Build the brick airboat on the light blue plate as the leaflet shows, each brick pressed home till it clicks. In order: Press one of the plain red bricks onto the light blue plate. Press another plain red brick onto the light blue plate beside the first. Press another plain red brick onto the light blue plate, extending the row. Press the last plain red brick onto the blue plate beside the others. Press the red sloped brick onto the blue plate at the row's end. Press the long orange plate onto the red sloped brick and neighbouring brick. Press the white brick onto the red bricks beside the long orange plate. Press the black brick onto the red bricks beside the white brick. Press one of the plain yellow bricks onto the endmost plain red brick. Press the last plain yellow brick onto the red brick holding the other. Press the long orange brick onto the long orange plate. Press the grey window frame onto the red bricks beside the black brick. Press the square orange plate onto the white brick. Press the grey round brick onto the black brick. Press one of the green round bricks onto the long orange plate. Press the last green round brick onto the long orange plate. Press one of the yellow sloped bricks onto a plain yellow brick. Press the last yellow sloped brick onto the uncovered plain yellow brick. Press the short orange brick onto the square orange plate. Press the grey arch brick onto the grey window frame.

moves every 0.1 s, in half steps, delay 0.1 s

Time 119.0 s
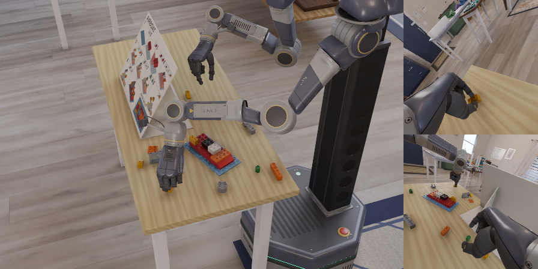C541 R499748617515592465433483428023t515520624i515574625m506544574r490540566l479539559e578732634 L469763502500600500521500598003t515467624i516442625m507456570r490460562l479460556e553708502

L534442542500516500500m500500497r500500497l500500498e498496499
L546464562500522500500
L554484575501524498500i503517493m500500497r500499497l500499498
L558498582501526498500
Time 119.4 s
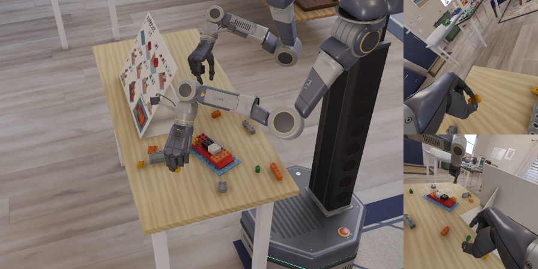C541 R499748617515592465433483428023t515520624i515574625m506544574r490540566l479539559e578732634 L478754516500600500535500594003t515467624i516442625m507456567r490460559l479460553e559711499

L558504582501528498500m500500497r500499498l500499498
L559504580500530500500e498512524
L559504580500530500500m500499498r500499499l500499499e492506523
L557504579501530498500
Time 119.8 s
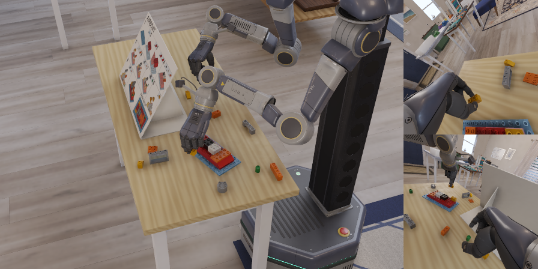C541 R499748617515592465433483428023t515520624i515574625m506544574r490540566l479539559e578732634 L490754534500600500555500584003t515467624i516442625m507455564r490459557l478459551e565717501

L553504582501530498500
L547504585500528500500m500500499r499499499
L530508583500524500500
L506514576501520498500e441480554
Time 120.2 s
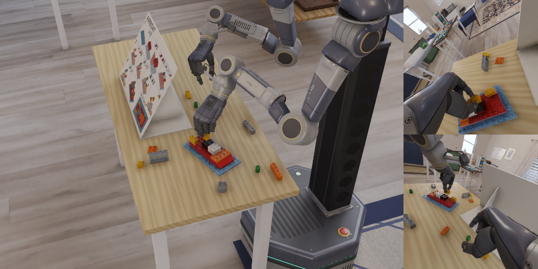C541 R499748617515592465433483428023t515520624i515574625m506544574r490540566l479539559e578732634 L499754553500600500571500571004t515467624i516442625m507455563r490458556l478458551e566719505

L494526556501514498500e444478549
L495538527500510500500
L500534504500506500500
L503518495
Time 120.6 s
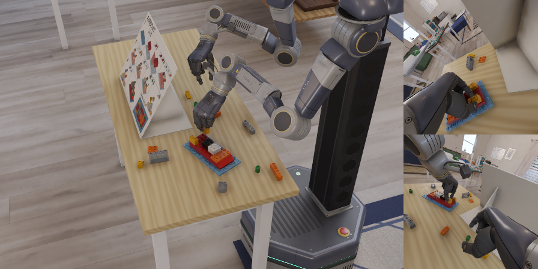C541 R499748617515592465433483428023t515520624i515574625m506544574r490540566l479539559e578732634 L498761562501600500576500565004t515467624i516442625m507455563r490458556l478458551e563719509

hold
hold
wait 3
L502502492
hold
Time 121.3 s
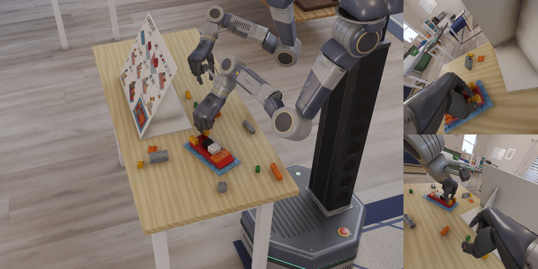C541 R499748617515592465433483428023t515520624i515574625m506544574r490540566l479539559e578732634 L498761562501600500576500565004t515467624i516442625m507455563r490458556l478458551e563719509

hold
hold
L504508493499498502500
L505510491498496504500
L505510491
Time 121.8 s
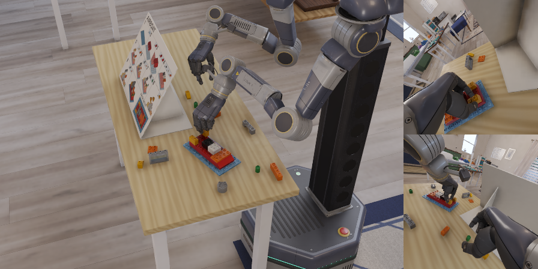C541 R499748617515592465433483428023t515520624i515574625m506544574r490540566l479539559e578732634 L497762561499600499575501566004t515467624i516442625m507455563r490458556l478458551e564719509

L504510493497498501500
L503508495
L501504498
L502504496
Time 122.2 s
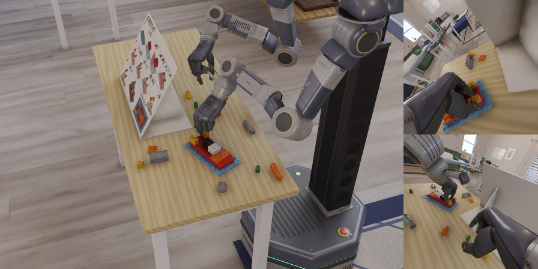C541 R499748617515592465433483428023t515520624i515574625m506544574r490540566l479539559e578732634 L497763561499600498575502567004t515467624i516442625m507455563r490458556l478458551e563719510

L504506493
L504510493
L504512493
L504516493
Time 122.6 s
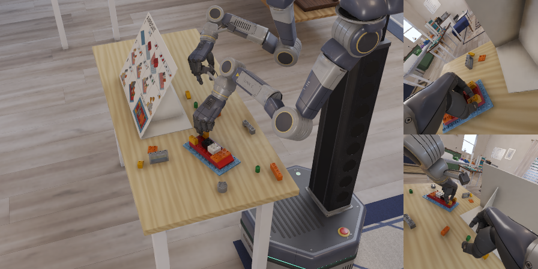C541 R499748617515592465433483428023t515520624i515574625m506544574r490540566l479539559e578732634 L497763561499600498575502566004t515467624i516442625m507455563r490458556l478458551e564719510

L504516493
hold
hold
Rt500495500i500505500 L504510493t503486496i502512496
Rt500486500i500513500 L504508493t501495499i501504499
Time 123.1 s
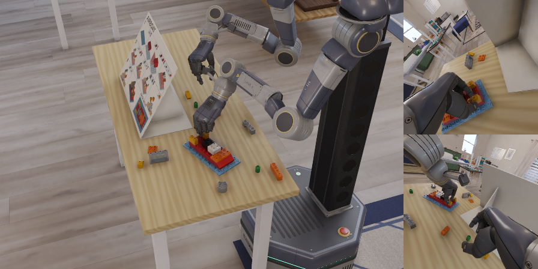C541 R499748617515592465433483428023t515520624i515574625m506544574r490540566l479539559e578732634 L497764561498600498575502566004t515467624i516443625m507455563r490458556l478458551e564720510

Rt500482500i500518500 L504506493t500501500i500499500
R509506491t500486500 L506504494t500502500i500498500
R519506474504496502500e505498507 L505502496t500503500i499497500
R532508454505492503500 L504496493t500503500i499497500
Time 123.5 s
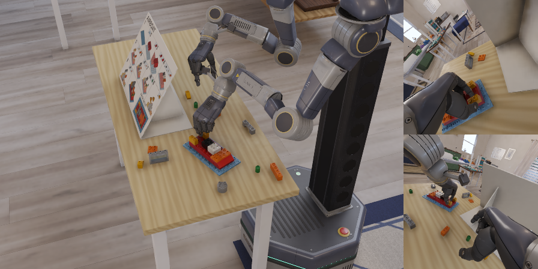C541 R499748616515592465433483428050t515502624i515592625m506544574r490540566l479539559e580731637 L497764561499600498575502566007t516470624i517440625m507455563r490458556l478458551e564720510

R544512433507488504500 L505476487502502501500
R550514418507482504500 L508458477t500501500i500496500m500500502r500502503l500500502
R553514408507478504500 L515460444506504501500i500497500m500502507r500502506l500501504e497490476
R555514405509474505500 L521474411512506502500i499497500m500501505r500502506l501503504e533502452
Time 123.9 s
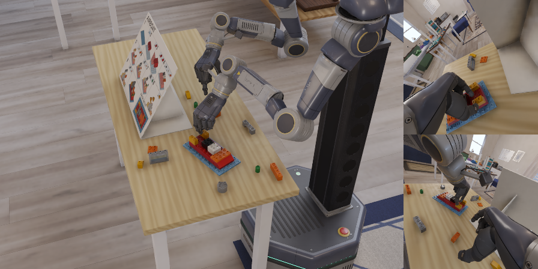C541 R508750601516594471442485420052t515501624i515593625m506544574r490540566l479539559e587727647 L498757558498600500576501566011t516472624i516437625m507455564r490459558l478458552e567720505

R555514407509472505500 L526486391518508501500m499501507r500500503l501502505e563510448
R554514409508472507500 L528492390521508500500m499500505r500500502l500500503e582518467
R554514409510470508500 L529496388521508500500m500500505r500500502l500500503e597530506
R555516407510468508500 L530496387523510499500e591532529
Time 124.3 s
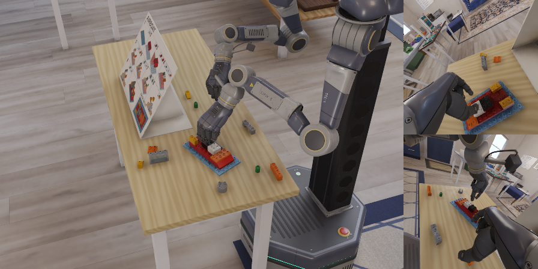C541 R520752582517597481461488409052t515501624i515593625m506544574r490540566l479539559e582727650 L503753537498599514579493560012t515472624i515434625m506457572r490460563l478460557e592726498

R555516407509466509500 L529494384525512500500m500500502r500500502
R555514407509466509500 L527492385527512501500r500500502l501500501
R556512405508468511500 L528492387526512498500
R556514405506468510500 L527492389526512498500
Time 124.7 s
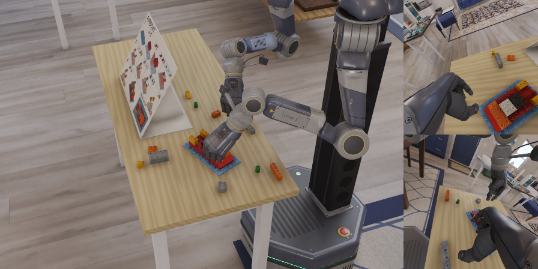C541 R531755562513599491486493401052t515501624i515593625m506544574r490540566l479539559e573731643 L508750514499594533584483551012t515472624i515434625m506457574r490460565l479461559e607727499

R557514408506468510500 L527492392524512497500e501472444
R556514410504470509500 L525492395524510497500e498466437
R556516410504472509500 L524492402522510498500
R556516410501474510500 L522494410517508498500
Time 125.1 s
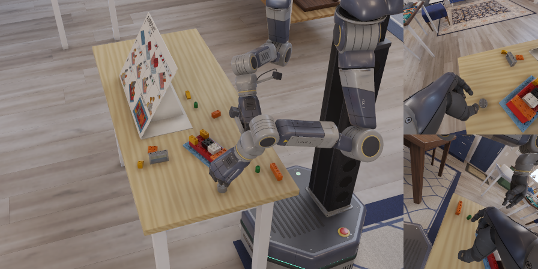C541 R543758543507600498510497401052t515501624i515593625m506544574r490540566l479539559e566733628 L513748492503587550587473541012t515472624i515434625m506457574r490460566l479461560e609721488

R553514415501478507500 L517500427511506497500
R547512423501482507500 L513506448508504498500
R535516440500486504500 L508508473
R528518458501492503500 L503506490
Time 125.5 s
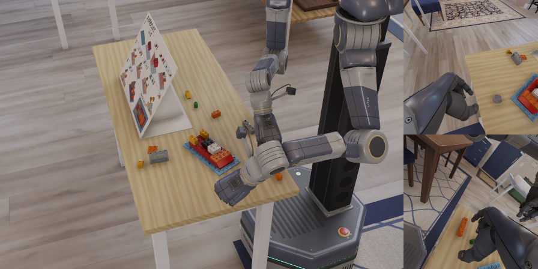C541 R553760525501600500526500404052t515501624i515593625m506544574r490540566l479539559e563732615 L516747478507582557589469535012t515472624i515434625m506457574r490460566l479461560e608718483

R517512477499496502500
R508506490 L501502498
hold
hold
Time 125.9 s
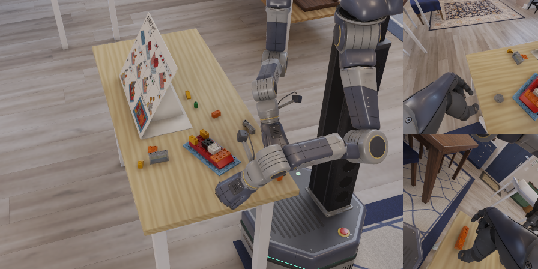C541 R556762521500600500529500404052t515501624i515593625m506544574r490540566l479539559e563732613 L516747478507582557588469535012t515472624i515434625m506457574r490460566l479461560e608718483

hold
hold
L501504498
hold
hold
L501504498
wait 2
R501520498
R499536497
